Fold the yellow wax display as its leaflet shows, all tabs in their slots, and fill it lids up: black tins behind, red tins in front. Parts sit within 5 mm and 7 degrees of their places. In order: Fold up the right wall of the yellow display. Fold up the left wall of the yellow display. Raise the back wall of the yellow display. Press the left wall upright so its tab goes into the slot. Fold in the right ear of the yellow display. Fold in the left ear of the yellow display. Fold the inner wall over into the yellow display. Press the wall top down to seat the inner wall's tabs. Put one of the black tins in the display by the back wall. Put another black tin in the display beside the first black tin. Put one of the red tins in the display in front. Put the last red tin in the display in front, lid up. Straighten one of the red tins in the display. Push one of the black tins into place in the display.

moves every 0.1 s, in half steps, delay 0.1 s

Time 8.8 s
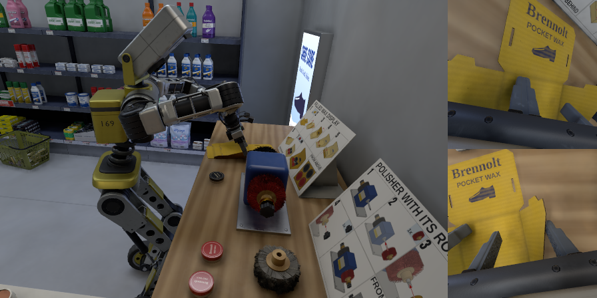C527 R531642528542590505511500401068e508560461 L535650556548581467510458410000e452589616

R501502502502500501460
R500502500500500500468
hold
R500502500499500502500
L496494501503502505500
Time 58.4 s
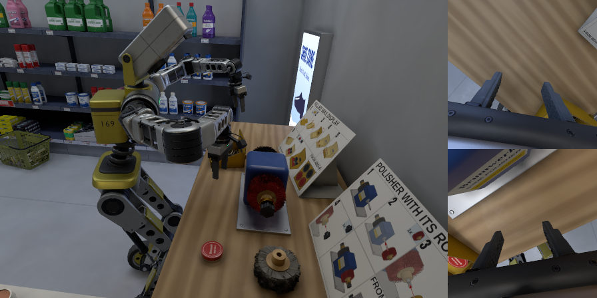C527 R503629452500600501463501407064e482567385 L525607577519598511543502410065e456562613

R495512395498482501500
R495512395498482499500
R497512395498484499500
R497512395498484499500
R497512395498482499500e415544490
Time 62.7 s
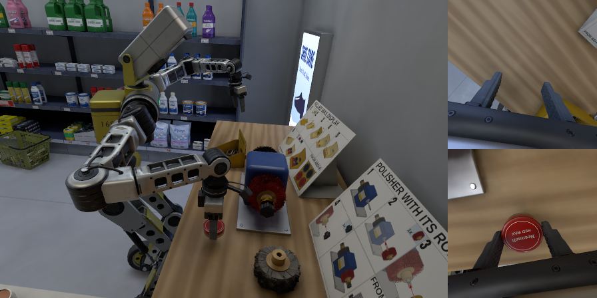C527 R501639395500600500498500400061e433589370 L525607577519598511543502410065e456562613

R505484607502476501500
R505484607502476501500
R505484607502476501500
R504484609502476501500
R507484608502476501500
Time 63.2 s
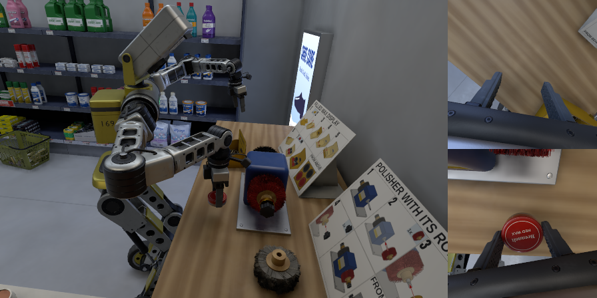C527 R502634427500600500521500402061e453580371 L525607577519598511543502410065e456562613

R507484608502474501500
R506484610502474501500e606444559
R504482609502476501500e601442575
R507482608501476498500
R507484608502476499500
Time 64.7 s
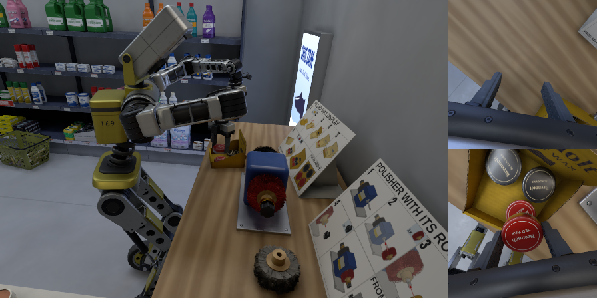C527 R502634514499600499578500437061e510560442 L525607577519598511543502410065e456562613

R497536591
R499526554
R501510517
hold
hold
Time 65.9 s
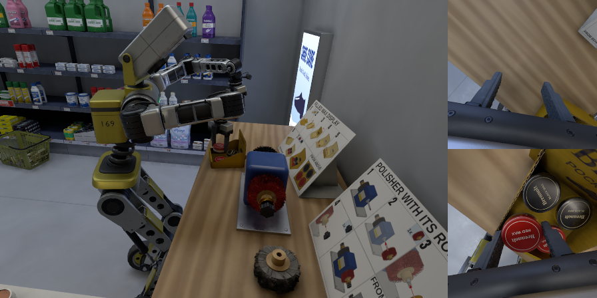C527 R501640529500600500579500439061e509567460 L525607577519598511543502410065e456562613

hold
R497508497
R495520495e500502500
R497532497
R498536499
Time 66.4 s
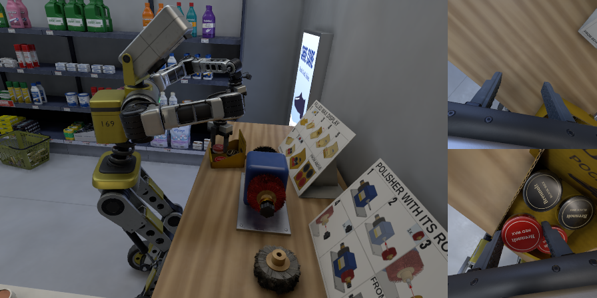C527 R501642528500600500579500439061e509567460 L525607577519598511543502410065e456562613

R498532499
R501524498
R500512500
hold
hold
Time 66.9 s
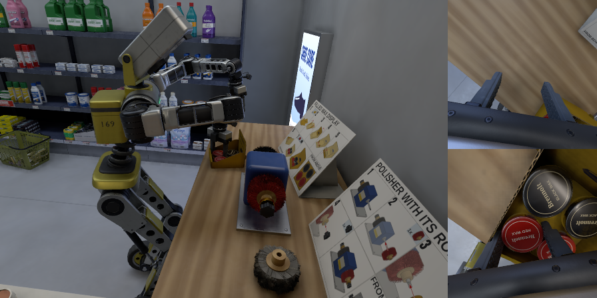C527 R500649528500600500579500439061e510571461 L525607577519598511543502410065e456562613

R500500500
hold
R500500500500502500510
R500500500500502500503
R500486500
R500462500
R501440498
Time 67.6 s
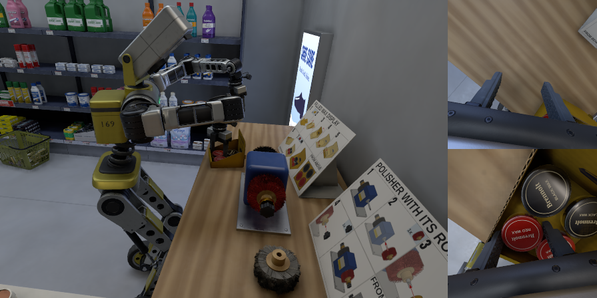C527 R500649528500600500579500438064e510570461 L525607577519598511543502410065e456562613

R502428494
R501422490
R501420488
R501420488
R501420488e491456481
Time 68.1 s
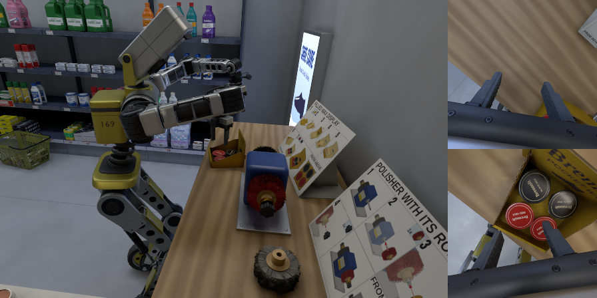C527 R501629526500600500579500438064e509560456 L525607577519598511543502410065e456562613

R501438490e492464485
R499470496
hold
hold
hold
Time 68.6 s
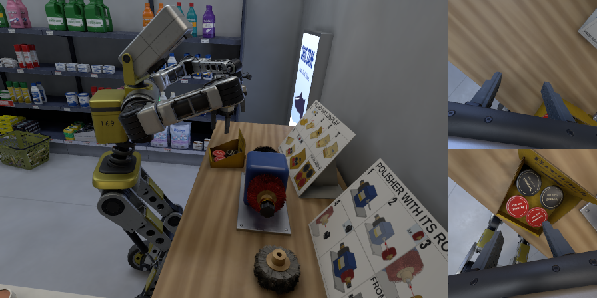C527 R501616524500600500579500438064e507553453 L525607577519598511543502410065e456562613

hold
hold
R500502500
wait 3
R498534506500498500460
R499568510500498500460
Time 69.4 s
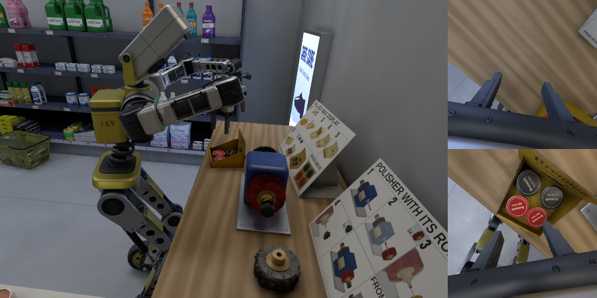C527 R501617525500600500579500438064e507554453 L525607577519598511543502410065e456562613

R499580512500500500460
R499578512502500501476
R499578510
R499576510
R500552506e500520515
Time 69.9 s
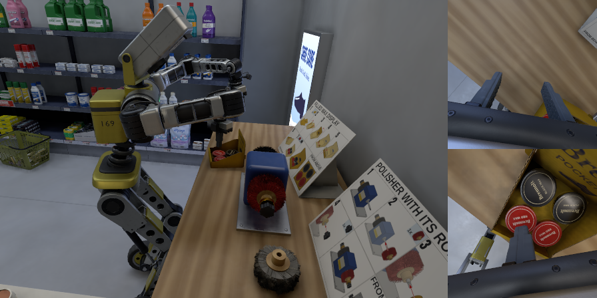C527 R500639528500600500579501439000e509564458 L525607577519598511543502410065e456562613

R499528502500500500500e499510510
R500516500e500510506
R500516500e501510504
R500510500
hold
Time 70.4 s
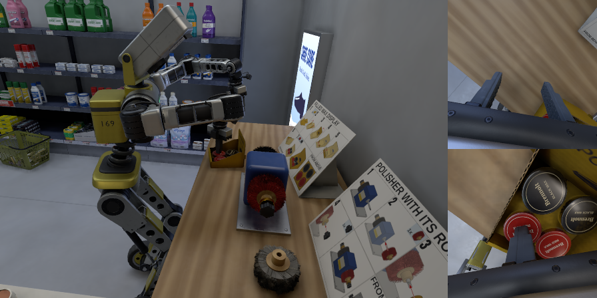C527 R500646528500600500579500439000e510569460 L525607577519598511543502410065e456562613

R498506501
R497506503
R495506505
R493506504
hold
R496504501
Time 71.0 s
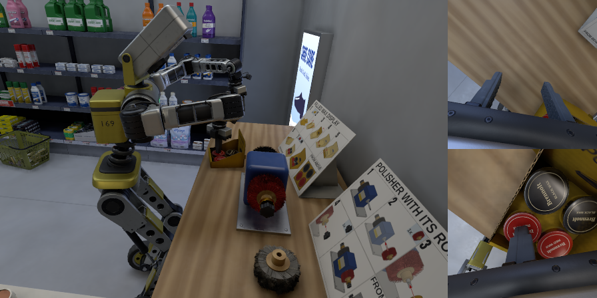C527 R500646529500600500579500439000e509569461 L525607577519598511543502410065e456562613

R496492501
R497480495
R507480469
R513490441
R516498428
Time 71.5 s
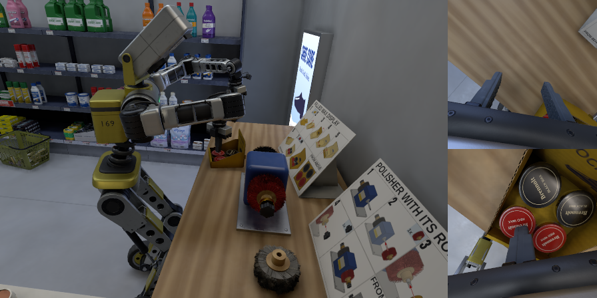C527 R500643526500600500579500439000e510567458 L524607577519598511543502410065e456562613

R515500432
R508500457
hold
hold
hold
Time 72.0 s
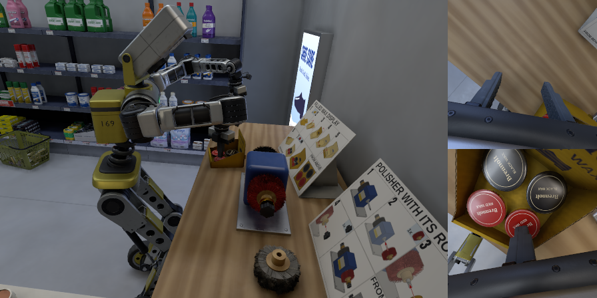C527 R503642513500600501579501439000e511566444 L525607577519598511543502410065e456562613

R500508500
R502516501
R502518501
R500516500
hold
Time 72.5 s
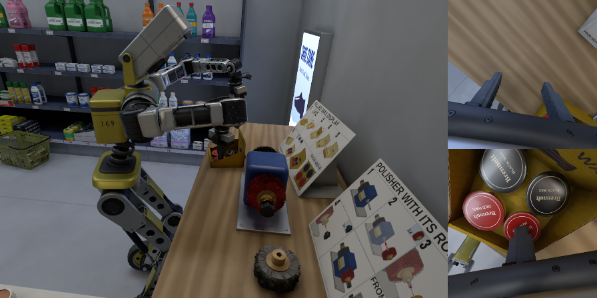C527 R503645513500600500579500439000e511567445 L525607577519598511543502410065e456562613

hold
R498506499
R497506497
R495506496
R493506496
R491506495
R491506495
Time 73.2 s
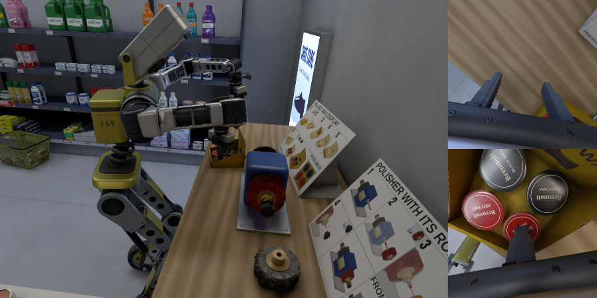C527 R502646513500600500579500439000e511567445 L525607577519598511543502410065e456562613

hold
R499504498
R499490498
R504476499501500496500e496480501
R536476504505504476500e493466502
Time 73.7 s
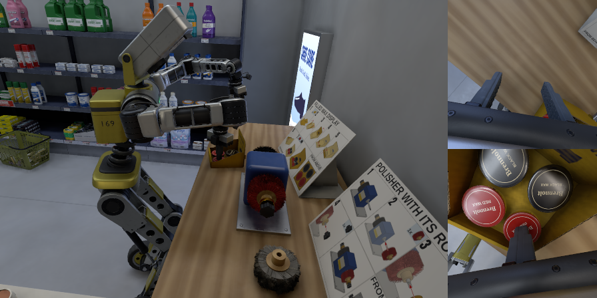C527 R501645512500600500579500439000e511567444 L525607577519598511543502410065e456562613

R564488508506510456500
R578494510508512448500
R576496509510510451500
R548504505507506469500
R516514502501502488500
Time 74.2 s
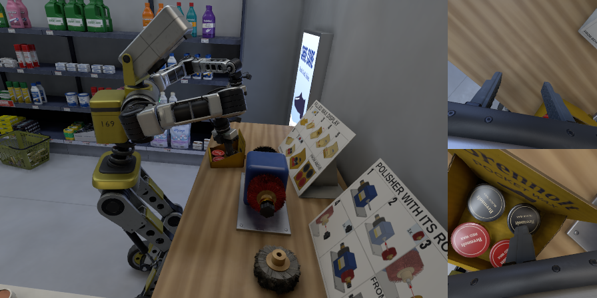C527 R515641514531595504572480434000e510560447 L525607577519598511543502410065e456562613

R500518500
R500518500
hold
R501506498
R499506498500500500500
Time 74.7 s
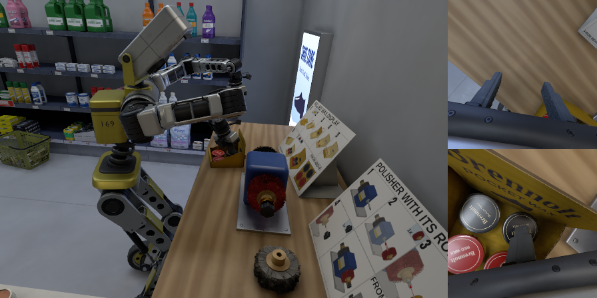C527 R519644514540591505568474432000e510561449 L524606577519598511543502410065e456562613

R496506499
R494508498
R492508498
hold
R494504498
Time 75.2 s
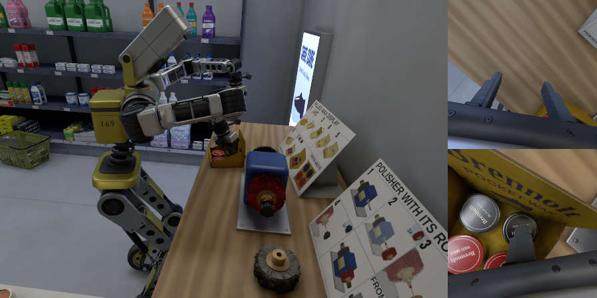C527 R519644514541591506568474432000e510561449 L525607577519598511543502410065e456562613

R497492497
R494472498499500504500
R477444506497496518500
R459432513495492534500
R470452510497494526500
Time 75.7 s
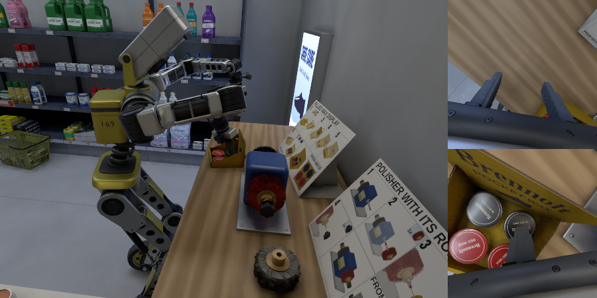C527 R516638515535593505570477433000e509558447 L525607577519598511543502410065e456562613

R488482505
hold
hold
R487472509496498513540
R472442519494496527540
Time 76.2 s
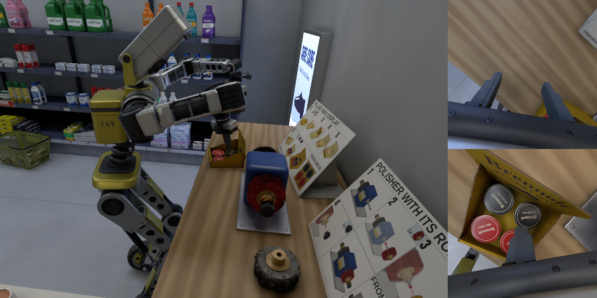C527 R512632516524597504574484435000e509556446 L525607577519598511543502410065e456562613

R464428525495492534540
R464434523495492532530
R477460514496496520500
hold
R500500500
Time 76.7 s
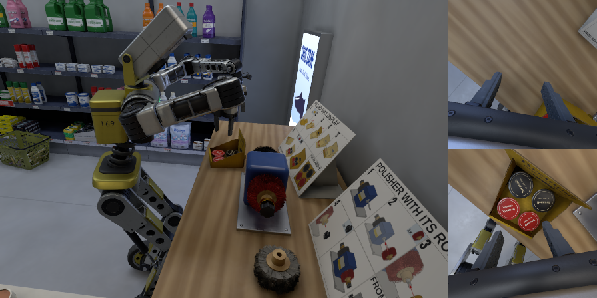C527 R505617521501600501579500439064e508554449 L525607577519598511543502410065e456562613

hold
hold
hold
hold
hold
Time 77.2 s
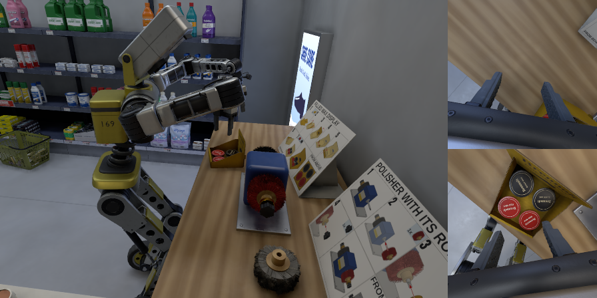C527 R504617521500600500579501439064e508554449 L525607577519598511543502410065e456562613

hold
hold
hold
hold
hold
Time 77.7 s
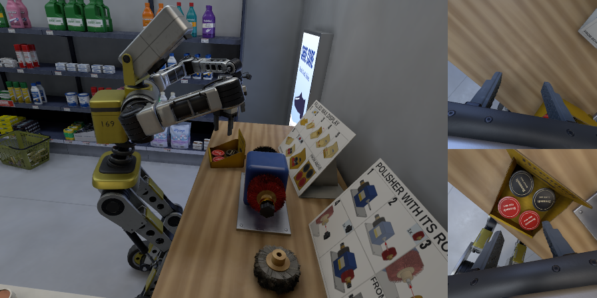C527 R504617521500600500579501439064e508554449 L525607577519598511543502410065e456562613

done
